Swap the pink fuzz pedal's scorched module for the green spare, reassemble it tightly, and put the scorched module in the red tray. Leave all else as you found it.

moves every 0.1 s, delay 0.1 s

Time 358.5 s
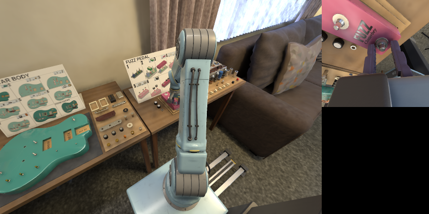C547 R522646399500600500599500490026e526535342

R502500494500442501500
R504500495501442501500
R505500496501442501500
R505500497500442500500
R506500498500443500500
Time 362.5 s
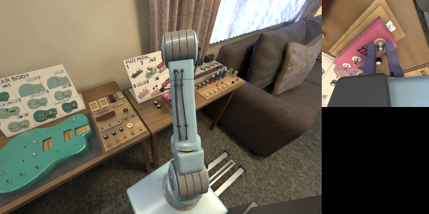C547 R525646401500600501497501400018e512537344

R505501497499558500500
R505501496499558500500
R503501496499549499500
R501501498500536499500
R501501499500521500500
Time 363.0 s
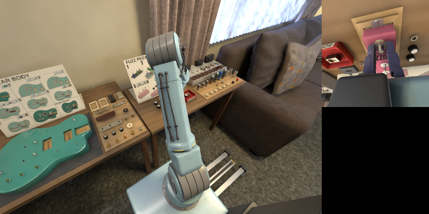C547 R528646399500600500413500452018e502540345

hold
hold
R501501500500501500510
R501501500500501500509
hold
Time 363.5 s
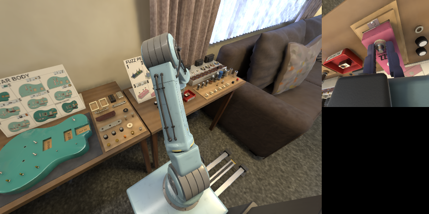C547 R528646399500600500405500468020e500541345

R499500500
hold
R501495501
R502488501
R501480500
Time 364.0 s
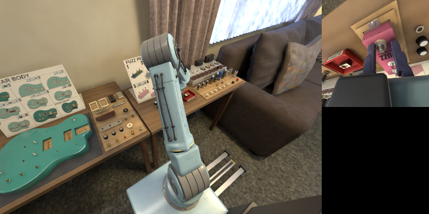C547 R528645399500600500405500469027e500540345

R501475500500500500497
R501472501
R500473500
R499473500
R500474500500499499500
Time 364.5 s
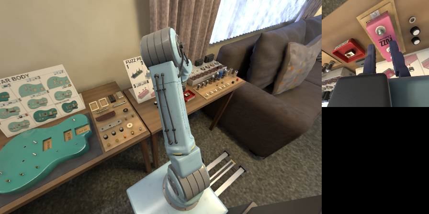C547 R528632399500600500405500469024e500535338

R498481500500492499500
R494491500500482500500
R491502498500469501500
R489508497500457501500
R486512497500451500500
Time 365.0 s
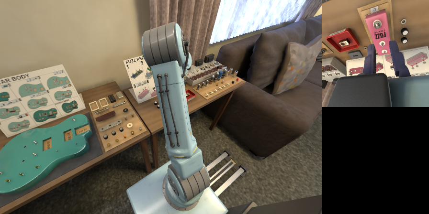C547 R526624399500600500417500444024e503531333

R485514497500450500500
R485515496500449500500
R486515496500450501500
R486516497500450501500
R486516497500449500500
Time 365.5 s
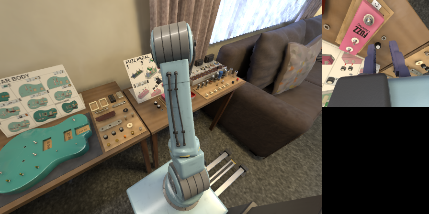C547 R518632397500600500497500400024e507531333

R485516497500450500500e511503506
R485517496500450501500
R487517497500451501500
R486516497500450500500
R486517497500450500500
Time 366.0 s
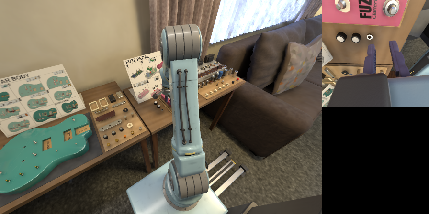C547 R510641395500600500581500442024e513532338

R486517496500450501500
R486518496500450501500
R486516497501452501500
R489513498501463500500
R493508498500476500500
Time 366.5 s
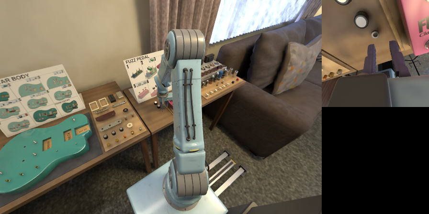C547 R502650394500600500595500533024e517537344

R497504499500488500500
hold
hold
R500506499
R501512498
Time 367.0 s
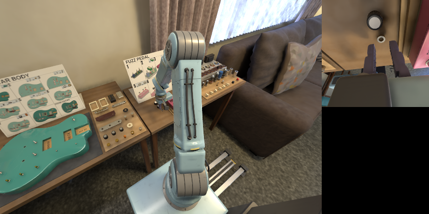C547 R501653393500600500584500553024e517538345

R501513499
R501510500
R501507501
R502502502
hold
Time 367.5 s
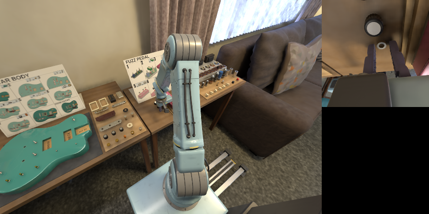C547 R501658393500600500585500553024e517541348

hold
R500500500500500500476
hold
hold
hold
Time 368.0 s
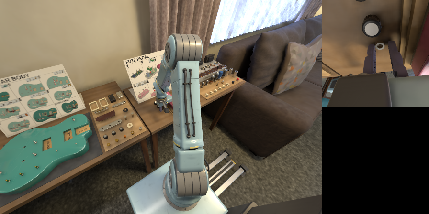C547 R501658393500600500585500553018e517541349

hold
hold
hold
hold
R500493500500499500500
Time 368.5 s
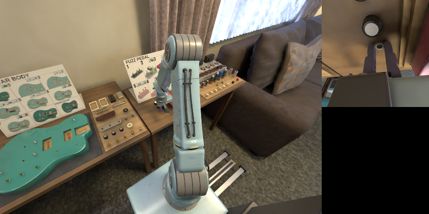C547 R501658393500600500585500553015e517541349

R501486501500496500500
R505476506500483500500
R509471511499469501500
R513474513499460501500
R514481515500456501500
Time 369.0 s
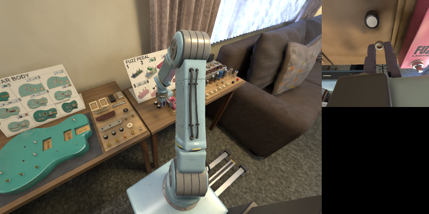C547 R504649396500600500568500573015e522537345

R513487516501453501500
R514490516500452500500
R514493516500453500500
R514495516500453501500
R513497515500454501500
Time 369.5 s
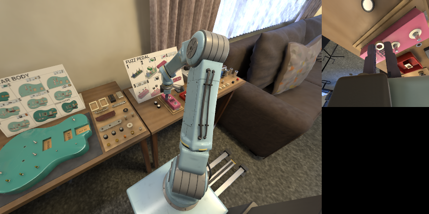C547 R511641404500600500486500599015e535539346

R513498516500453501500
R511499513500463500500
R508500509501475500500
R503501504500487500500
R501500501500495500500
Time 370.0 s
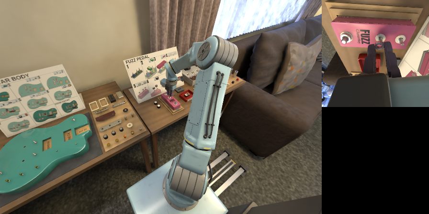C547 R518640411500600500424500565015e544544349

hold
hold
R500502500
R500503500
R500505500e504503503
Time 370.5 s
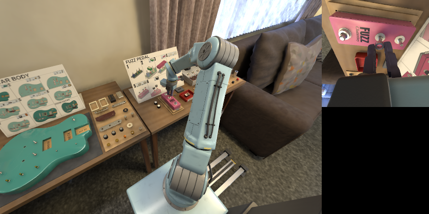C547 R518640412500600500421500561015e545544349

R500505500
R500505500
R500507499
R500506499
R500505499
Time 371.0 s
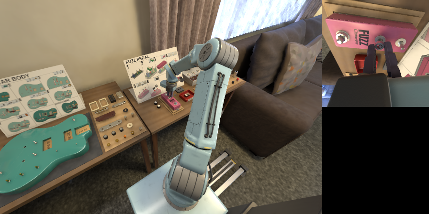C547 R518643412500600500421500561015e546546351

R500506499
R500506499
hold
hold
R500504500
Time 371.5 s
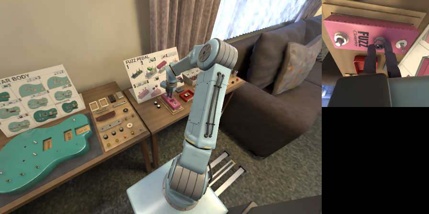C547 R518645412500600501421500561015e546546351

R499502500
R499502499
hold
R499502498
R500502498
R501502498
R501502499
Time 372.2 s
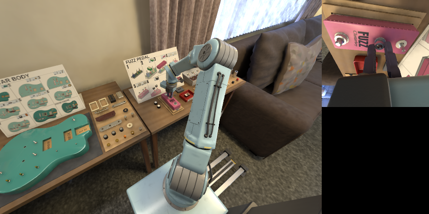C547 R518644412500600501421500561015e546546351

hold
R501502500
R500502501
R499502500
hold
R498502498
R499502498
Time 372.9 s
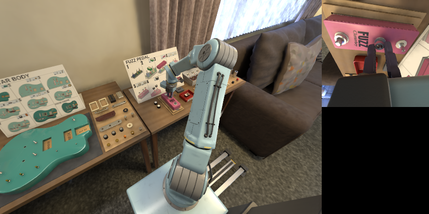C547 R518644412500600500421500561015e545547351

R500502497
R502502498
hold
R502502500
hold
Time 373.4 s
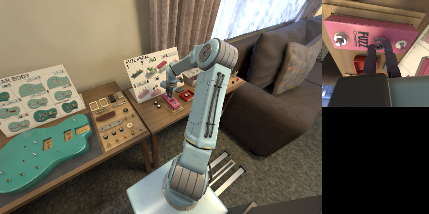C547 R518644412500600501421499561015e546546351

R501502500
R500502499
hold
R500504499
R500505499
hold
R500506499
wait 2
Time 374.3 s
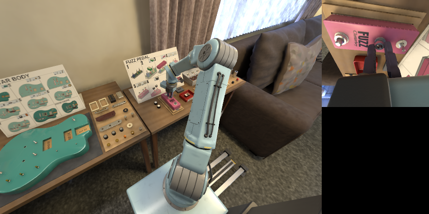C547 R518644412500600501421500561015e546546351

R500503499
R500502499
R500501499
hold
hold
R500502499
R500503499
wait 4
R499504499
hold
R500503500
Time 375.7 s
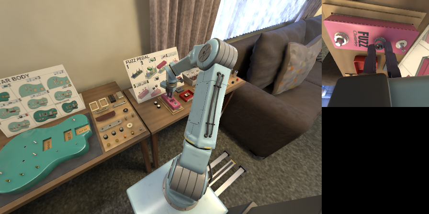C547 R518644412500600501421500561015e545546351

R501503500
R501503499
hold
R501504498
hold
R500503497
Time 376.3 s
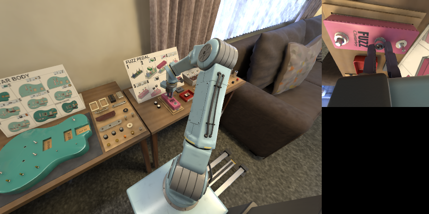C547 R518644412500600501421499561015e546546351

hold
R499503498
R499504498
hold
R498503498
R498503499
R498504500
hold
R499503501
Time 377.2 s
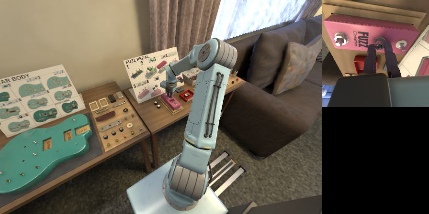C547 R517644412500600500421500561015e545546352

R500503501
R501503502
R501503501
R502503501
R501501500
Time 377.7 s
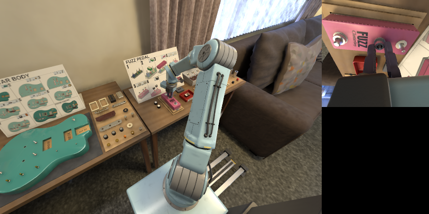C547 R518645412500600500421500561015e546547352

R501501500
R501503500500500500500
R501504500
R500505500499500501500
R500506500
hold
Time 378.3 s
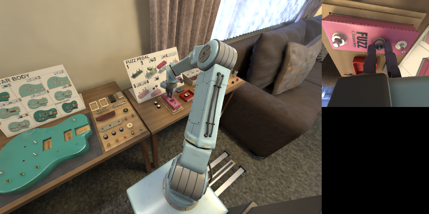C547 R518645413499600500421499561015e546548352

R500505500
R500504500
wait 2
R500503500
hold
R501503500
hold
R500503499499500500500
R500503498
hold
R499503499
R498503499
hold
R499503500
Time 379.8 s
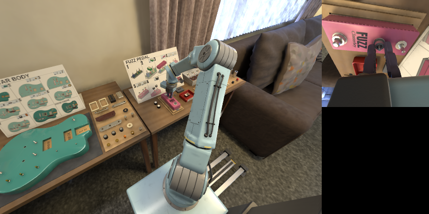C547 R518645413499600499421500561015e546548352

R498503501
hold
R499503501
R500503502
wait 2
R501503501
hold
R502503501
R502503500
R502503499
R502503498500500500500
R501503497
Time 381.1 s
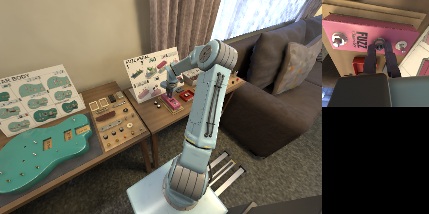C547 R518645412498600499420499561015e547548352

hold
R501503496
R500503496
R499503496
R498503497
R500500500500500500500
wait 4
R500501498500513499500
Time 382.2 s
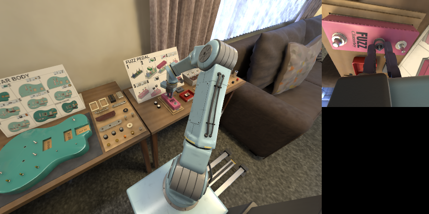C547 R518645412498600500421499561015e546547352

R499501496500527498500
R498502496499539499500
R497502496499549499500
R497502497499553499500
R496502497499555499500
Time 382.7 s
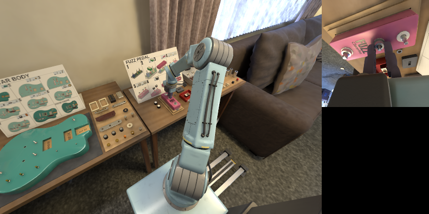C547 R517645412499600501465499594015e540545351

R496502498499555499500
R496502499499557500500
R497502500499558500500
R497502501499559500500
R498502502498560499500
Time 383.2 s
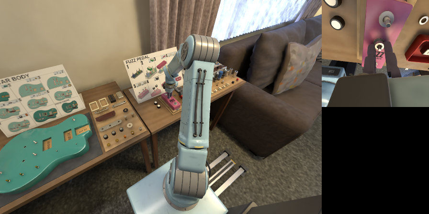C547 R515645412500600501564499577015e529542350

R499502503498559500500
R500502503499560500500e483502502
R501502503499559499500
R502502503499559500500
R503502503499558500500
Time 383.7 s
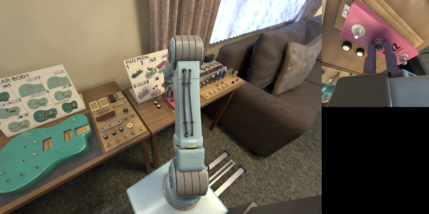C547 R514645414500600500597500475015e518542351

R504502502499559499500
R505502501499559499500
R505502500499559499500
R506502499499560499500
R506502498499560499500
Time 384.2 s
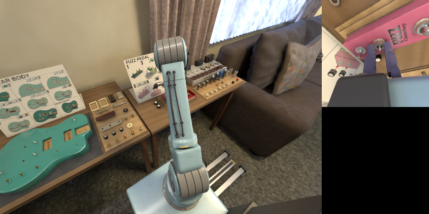C547 R515645415500600501521501402015e507544351

R506502497499558500500
R505502497499552500500
R504502497498540500510
R503502497498524499508
hold
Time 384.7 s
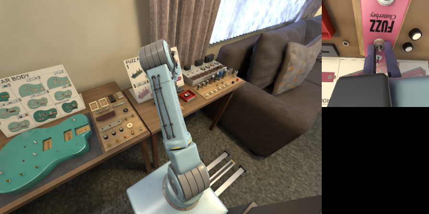C547 R518645415500600501430500429017e496548351

R500500499500502500500
hold
R499500501500492500500e507498501
R500500503500480500500
R499500504500465501500
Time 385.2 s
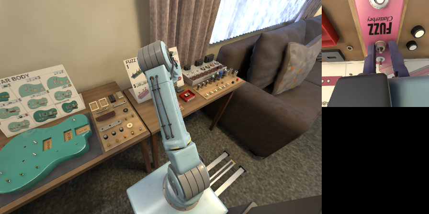C547 R518646414500600500427500432023e496548351

R497500503500451501500
R495500502500443500500
R494499501500442500500
R494500500500442501500
R495500498500441501500
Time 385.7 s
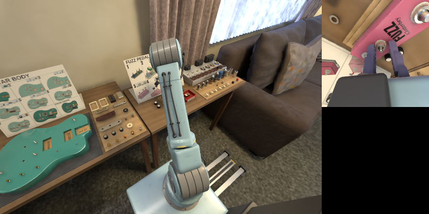C547 R516646416501600500508500400023e505545352

R496499496500441500500
R496499496501443500500
R497500495500443501500
R498500495500442501500
R499500495500442501500
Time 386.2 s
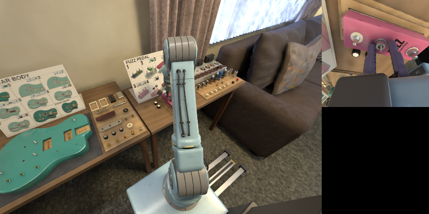C547 R514646414500600500594500465023e516543351

R501500494500442500500
R502500494500442500500
R503499495501442501500
R504499496500443501500
R505500497500444501500e525503500
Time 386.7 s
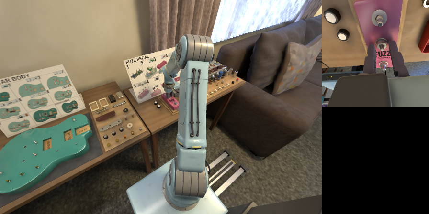C547 R514646411500600500572500569023e527542350

R505500498500445501500e525504501
R506500499500444501500e523504501
R505500501500445500500e521505501
R505500502501446501500
R504499503500450501500
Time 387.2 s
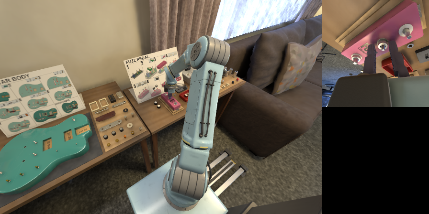C547 R517646410500600500475500597023e540544351

R502500503500459500500
R500501504500472500477
R500500502500486501500
R499500501500496501500
hold
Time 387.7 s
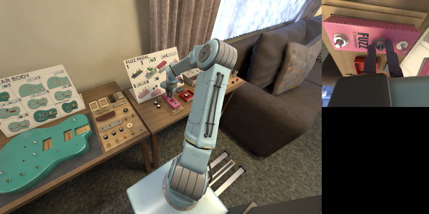C547 R518645412500600500421500561016e546547352

hold
hold
hold
hold
R501500498500513499500
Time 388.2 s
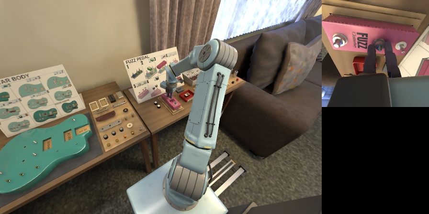C547 R517645412499600500420499561015e546547352

R500500497499527499500
R499501497499540499500
R498501497499549499500
R498501497499555499500
R498501498499556499500
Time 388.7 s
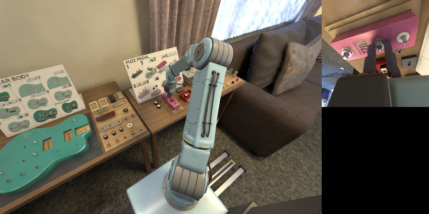C547 R517645412499600500465499593015e540545351

R498501499499557499500
R498501499499557499500
R498501500499558499500
R498501501498559499500
R499501501498560499500
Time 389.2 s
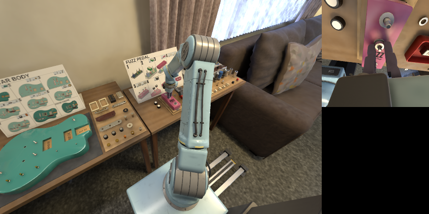C547 R515645412499600501564499577015e529542350

R500501502499560499500
R501501502499561499500e482501501
R501501502499560499500
R502501502499561499500
R503501501499560500500
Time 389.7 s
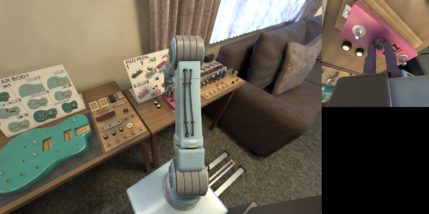C547 R514645414500600501597500476015e518542350

R503501501499560500500
R504501500499560500500
R504501500498561500500
R504501499498560500500
R504501498499561499500
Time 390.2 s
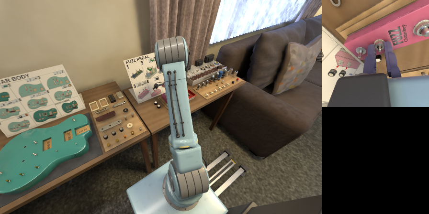C547 R516645415500600501521501402015e507544351

R504501497499560499500
R504501497499552500500
R503501497499540500510
R502501498499526500508
hold
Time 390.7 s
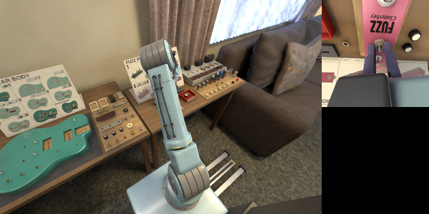C547 R518645414500600500430500428016e497547351

R500500499500503500500
hold
R500500501500493500500
R500500503500480500500
R499500504500465500500
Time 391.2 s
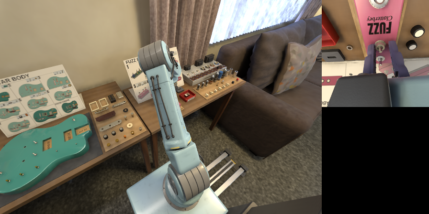C547 R518646414500600500427500432023e496548351

R497500503500451500500
R495500502500445500500e523494500
R494499501500442501500e523494500
R495499499500441501500e521494499
R495500498501442501500
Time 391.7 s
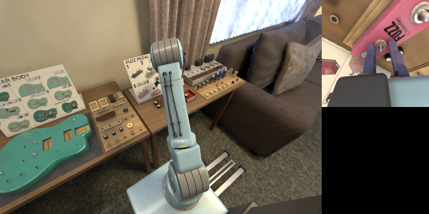C547 R516646416500600500509500400023e506545352

R495500497500443501500
R496500496500442500500
R497500495500442500500
R498500494500441501500
R499500495501442501500
